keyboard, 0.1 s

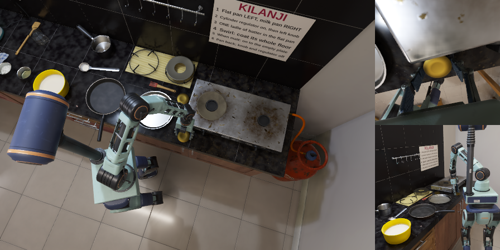R -25 1399 356, -7 98 -19, 95 1 -30, 78. Base. Camera 2244, 0 96 29, 100 0 0

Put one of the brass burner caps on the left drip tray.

> r16 x10
